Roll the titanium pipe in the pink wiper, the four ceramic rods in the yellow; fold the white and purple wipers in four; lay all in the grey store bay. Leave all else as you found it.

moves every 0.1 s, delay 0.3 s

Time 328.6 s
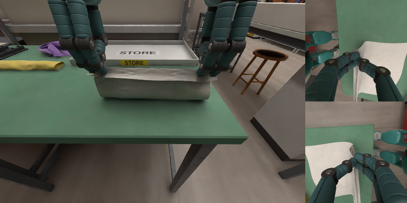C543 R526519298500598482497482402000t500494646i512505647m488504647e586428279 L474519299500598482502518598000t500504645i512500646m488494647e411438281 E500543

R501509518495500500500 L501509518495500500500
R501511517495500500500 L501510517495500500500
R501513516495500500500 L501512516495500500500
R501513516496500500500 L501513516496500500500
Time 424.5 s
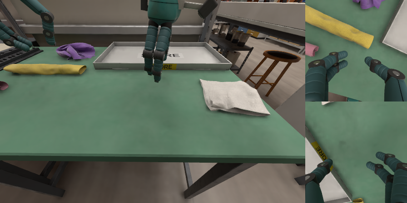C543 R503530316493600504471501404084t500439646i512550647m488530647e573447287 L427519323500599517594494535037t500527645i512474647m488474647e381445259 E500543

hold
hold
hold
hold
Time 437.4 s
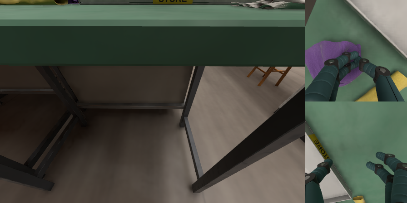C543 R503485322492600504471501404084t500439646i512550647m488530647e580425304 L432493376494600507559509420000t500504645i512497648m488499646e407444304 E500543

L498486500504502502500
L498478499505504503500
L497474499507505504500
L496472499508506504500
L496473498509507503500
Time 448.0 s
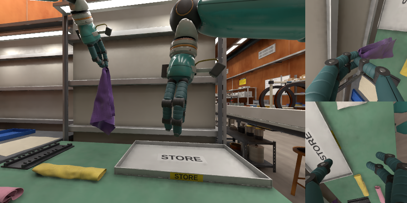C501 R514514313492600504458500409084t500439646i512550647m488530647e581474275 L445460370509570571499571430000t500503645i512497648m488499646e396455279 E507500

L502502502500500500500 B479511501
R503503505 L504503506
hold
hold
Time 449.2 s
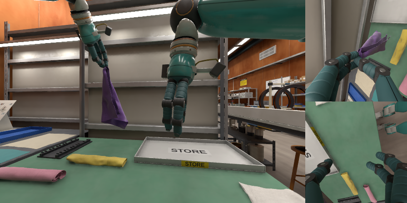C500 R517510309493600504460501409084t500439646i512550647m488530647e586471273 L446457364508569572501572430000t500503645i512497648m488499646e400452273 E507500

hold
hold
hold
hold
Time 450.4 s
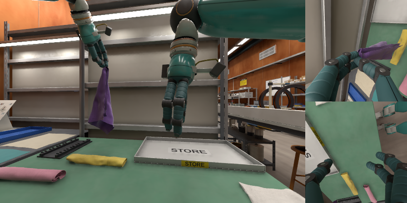C500 R517510309493600504460501409084t500439646i512550647m488530647e586471273 L446457364508569572501572430000t500503645i512497648m488499646e400452273 E507500

hold
hold
R500501500501499503500t500509500i500497500m500497500 L503500496
R499501500502499507500t500520500i500488500m500495500 L506500492
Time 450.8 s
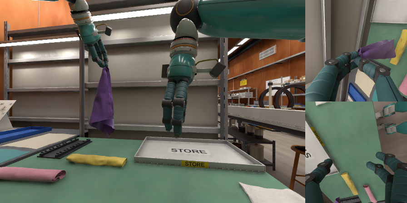C500 R517510309493600504460501409084t500439646i512550647m488530647e586471273 L446457364508569572501572430000t500503645i512497648m488499646e400452273 E507500

R499501499503498510500t500519500 L509500488
R499501499503498512500t500515500i500488500m500495500 L511499485
R499501500504498514500t500509500i500488500m500496500 L511499484
R499502500504497514500t500511500i500488500 L511500484
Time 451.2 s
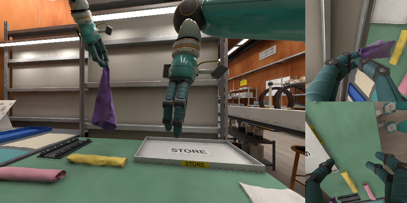C500 R517511309488599506460500408073t500447646i512547647m488528647e588473272 L447457362508569572501572430000t500503645i512497648m488499646e400452273 E507500

R499502499504497514500t500512500i500488500 L512500484
R498502500504497514500t500512500i500493500 L512499484
R498502500504497514500t500506500i500495500 L512499483
R498502499503497514500i500499500 L512500483
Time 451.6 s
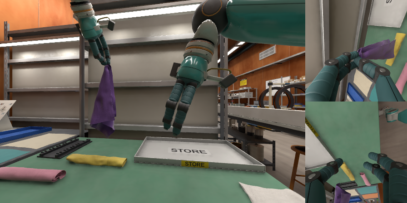C500 R515511309466593510465497406044t500466646i512531647m488523646e599481268 L453457355508569572501572431000t500503645i512497648m488499646e398451272 E507500

R499502500503498513500t500505498i500495499m500496499 L512500484
R498502500504498513500t500503500i500497500m500499500 L512499484
R498502499504497514500t500506498i500496499m500497499 L512499484
R498503499504497514500t500499500i500501500m500501500 L512500484
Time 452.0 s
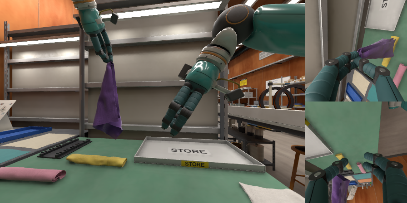C500 R514512308447584513469495405033t500474646i512525647m488522646e606490263 L458457348508569572501572431000t500503645i512497648m488499646e398450271 E507500

R498503500504497514500t500499500i500500501 L512500484
R498503500504497514500i500501501m500502501 L512500484
R498502500503498514500 L512500484499500501500
R497502500503498514500 L512500483
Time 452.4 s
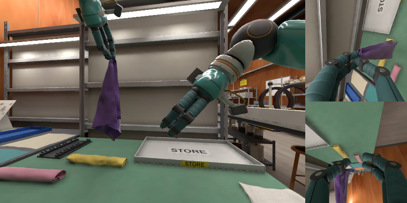C500 R513512308432572515474495404025t500479644i512521646m488520646e609497258 L463457342508569572501572431000t500503645i512497648m488499646e399449271 E507500

R498503500504497514500 L512500483
R498504500504497513500 L512500484
R497503500504498513500e499523488 L511500484
R497502499504498514500 L511500484
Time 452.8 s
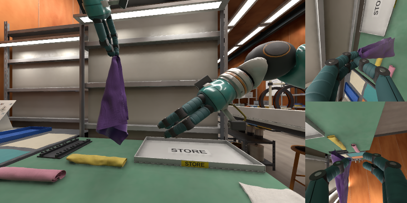C500 R511513308418555515478495402028t500477645i512522647m488522647e612507253 L468457334508570571501572430000t500503645i512497648m488499646e401448272 E507500

R498503499504497514500 L512500484
R498503500504497514500 L513499484
R497503501504498514500 L512500484
R497503500503498513500 L511500484
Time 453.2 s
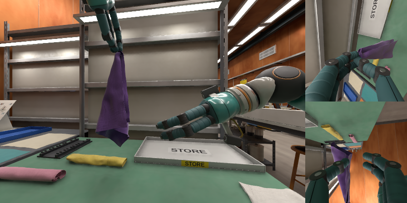C500 R510513308408536515483497401029t500477645i512522647m488522647e611518247 L473457327508570571501572430000t500503645i512497648m488499646e403446273 E507500

R498502500503498510500 L509500487
R499502500502498507500 L506500492
R499501500501499504500 L503500496
hold
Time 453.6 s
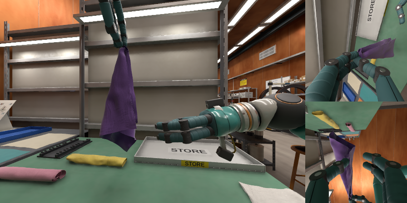C500 R509514308402516512487499401029t500477645i512522647m488522647e606530242 L479457320508570571501572430000t500503645i512497648m488499646e406444274 E507500

R500500500
hold
hold
hold
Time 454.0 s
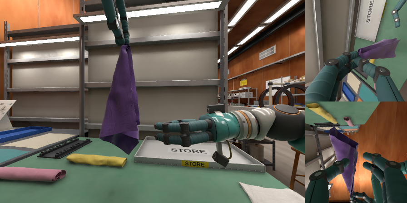C500 R508514308401508511489500401029t500477645i512522647m488522647e603534241 L481457318508570571501571430000t500503645i512497648m488499646e408443274 E507500

hold
hold
hold
hold
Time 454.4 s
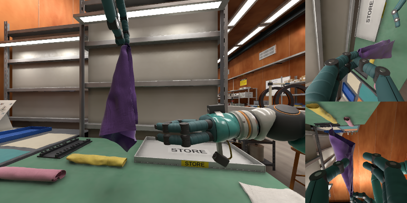C500 R508514308401509511489500401029t500477645i512522647m488522647e603534241 L481457318508570571501571430000t500503645i512497648m488499646e408443274 E507500

hold
hold
hold
hold
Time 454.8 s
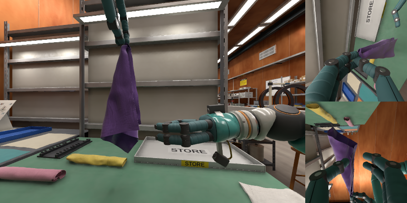C500 R508514308401509511489500401029t500477645i512522647m488522647e603534241 L481457318508570571501571430000t500503645i512497648m488499646e408443274 E507500

hold
hold
hold
hold
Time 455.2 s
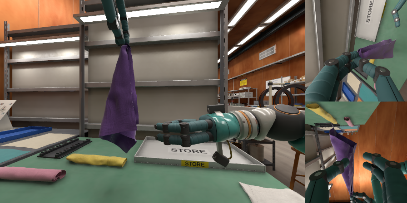C500 R508514308401509511489500401029t500477645i512522647m488522647e603534241 L481457318508570571501571430000t500503645i512497648m488499646e408443274 E507500

hold
hold
hold
hold
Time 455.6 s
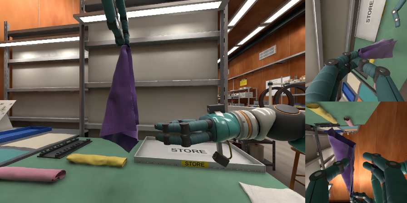C500 R508514308401509511489500401029t500477645i512522647m488522647e603534241 L481457318508570571501571430000t500503645i512497648m488499646e408443274 E507500

hold
hold
hold
hold
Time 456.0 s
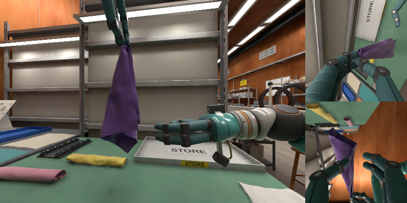C500 R508514308401509511489500401029t500477645i512522647m488522647e603534241 L481457318508570571501571430000t500503645i512497648m488499646e408443274 E507500

hold
hold
hold
hold
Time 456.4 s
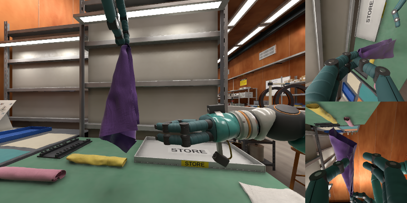C500 R508514308401509511489500401029t500477645i512522647m488522647e603534241 L481457318508570571501571430000t500503645i512497648m488499646e408443274 E507500

hold
hold
hold
hold
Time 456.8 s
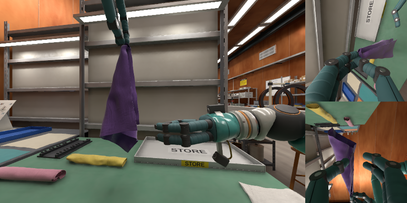C500 R508514308401509511489500401029t500477645i512522647m488522647e603534241 L481457318508570571501571430000t500503645i512497648m488499646e408443274 E507500

hold
hold
hold
hold
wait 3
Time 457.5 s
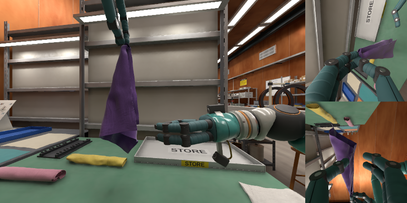C500 R508514308401509511489500401029t500477645i512522647m488522647e603534241 L481457318508570571501571430000t500503645i512497648m488499646e408443274 E507500

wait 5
R495502500
R490503500
R485504501
R481505501
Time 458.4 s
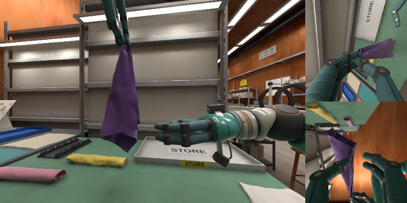C500 R508514308401509511489500401029t500477645i512522647m488522647e603534241 L481457318508570571501571430000t500503645i512497648m488499646e408443274 E507500

R480504501e491499507
R480502502
R480501502
R480501502
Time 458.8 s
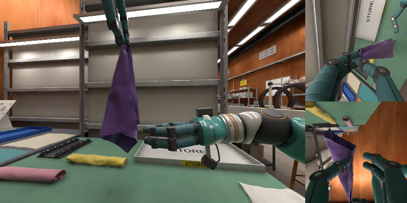C500 R501516308401509511489500401029t500477645i512522647m488522647e599535242 L481457318508570571501571430000t500503645i512497648m488499646e408443274 E507500

R484499502
R490500502 L500500500501500500500
R495500501
L500500500
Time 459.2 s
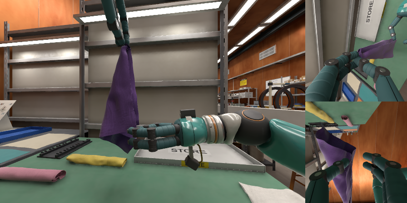C500 R493517309401509511489500401029t500477645i512522647m488522647e595535246 L481457318508570571501571430000t500503645i512497648m488499646e408443274 E507500

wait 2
R501500499t500504501i500494500m500495500
R501500498
R501500497t500504501i500494500m500495500
R501499497t500502499i500498499m500499499
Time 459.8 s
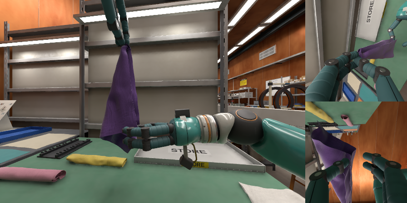C500 R491517310401509511489500401029t500477645i512522647m488522647e593535247 L481457318508569572501572431000t500503645i512497648m488499646e408443274 E507500

R501497499t500507497i500494498m500494498
R501496500t500503500i500498500m500498500
R500495500t500506499i500496499m500496499
R500495500t500510496i500492497m500493497
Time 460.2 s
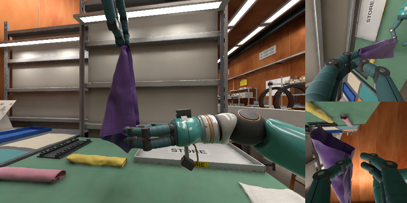C500 R491517309401509511489500401019t500481646i512517647m488517647e594535246 L481457318508569572501572431000t500503645i512497648m488499646e408443274 E507500

R500496500t500499501i500501501m500500501
R500497500
Ri500505502m500504502
Rt500497501
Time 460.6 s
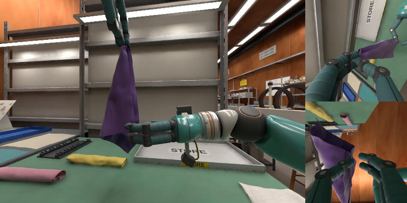C500 R491515309401509511489500401007t500488644i512512645m488513645e594534247 L481457318508569572501572431000t500503645i512497648m488499646e408443274 E507500

hold
hold
hold
R499499502t500505500i500495500m500496500
R499498504m500495500
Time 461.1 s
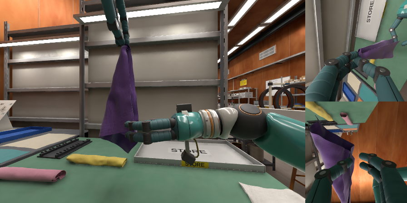C500 R491514309401509511489500401014t500484646i512515647m488515646e594534247 L481457318508569572501572431000t500503645i512497648m488499646e408443274 E507500

R499499503t500506500i500495500
R499500502t500506500i500494500m500495500
Rt500506500i500494500m500495500
R500499501i500495500m500495500
Rt500506500i500494500m500495500
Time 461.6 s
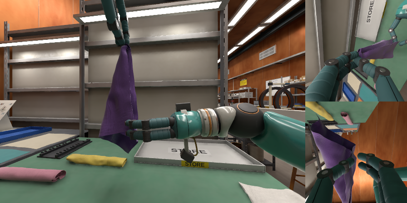C500 R491513310401509511489500401005t500489646i512510647m488511647e594533248 L481457318508569572501572431000t500503645i512497648m488499646e408443274 E507500

Rt500506500i500494500m500495500
Ri500494499m500494499
Rt500506497i500494497m500495498
Rt500512494i500490495m500491496
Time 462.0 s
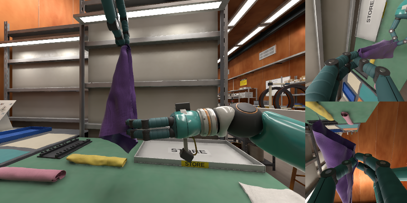C500 R491513310401509511489500401000t500494646i512506648m488507647e593533248 L481457318508569572501572431000t500503645i512497648m488499646e408443274 E507500

Rt500516491i500486493m500487494
Rt500517491i500486493m500487494
Ri500486494
Rt500516492
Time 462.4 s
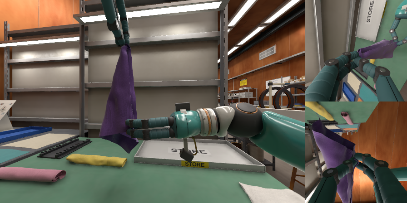C500 R491513310401509511489500401000t500495647i512504648m488506648e593533248 L481457318508569572501572431000t500503645i512497648m488499646e408443274 E507500

hold
R501500500
R506499500500500497500 L501500500499500500500
R513497499500501494500 L501501500497501499500
R521495499500502490500e525478503 L502503500496501499500
R526494499500502487500 L502506500495501499500
R528493500500502486500 L503506500495501498500
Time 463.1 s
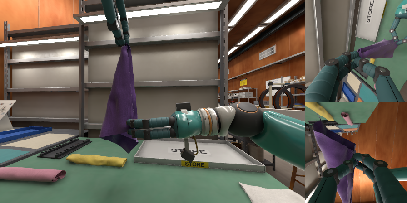C500 R492513310401510511489500401000t500496646i512503648m488505647e594532248 L481457318508570571501572430000t500503645i512497648m488499646e408443274 E507500

R527492500500502486500 L503506500495501498500
R525491499500502486500 L502507500495501498500
R524491499500501486500 L502508500495501498500
R524491500500501486500 L502509500495501499500
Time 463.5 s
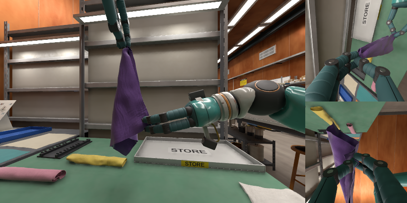C500 R502511310405528514486503401000t500496646i512503648m488505647e605522249 L482459318511574566502566425000t500503645i512497648m488499646e408444275 E507500

R523490500500502486500 L503509500495501499500
R521489500500502486500 L503509500494501498500
R520488500500502486500 L503509500494501498500
R518488500500502486500 L502509500495501498500
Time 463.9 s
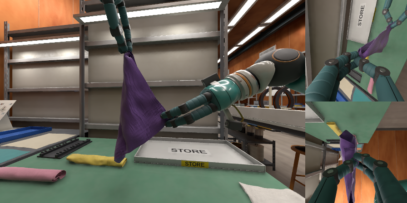C500 R514508310413547517485507401000t500496646i512502647m488505648e613509251 L483463318513579560502561421000t500503645i512497648m488499646e408446276 E507500

R517488500500502486500 L502509500495501498500
R516487500500502486500e502470505 L502510500495500498500
R515487501500502486500e500470505 L502511500495501499500
R514487501500502486500 L502511500495501499500
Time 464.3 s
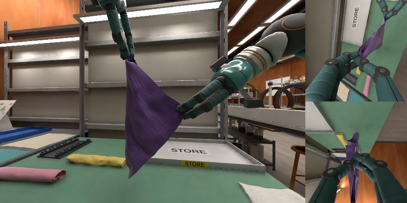C500 R523503310426564520483511402000t500496646i512502647m488505648e617497252 L484467318517583553502554416000t500503645i512497648m488499646e408449277 E507500

R513487501500502486500 L503511500495501498500
R512487501500502486500 L503511500495501498500
R512487501500501486500 L502511501495501498500
R511487501500502486500 L502511501495501498500
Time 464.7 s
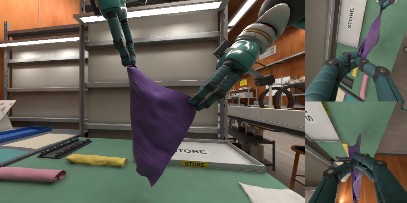C500 R530498310441578522483515403000t500497646i512502647m488505648e617485254 L485471318519586547503547412000t500503645i512497648m488499646e408451278 E507500

R509487501500502486500 L503512500494501498500
R507486502500502486500 L503511500495501499500
R506487502500502486500 L502511500495501499500
R504488502500502487500 L502511500495501498500
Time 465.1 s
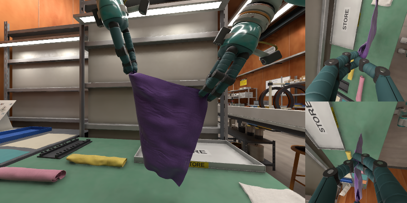C500 R536493311459588524483519403000t500497646i512501647m488505648e614475257 L486477318522589540503540408000t500503645i512497648m488499646e408455279 E507500

R503489501500501489500 L502510500496501498500
R502491501500501491500 L501508500497500499500
R501494501500501493500 L501506500497500499500
R500497500500501496500
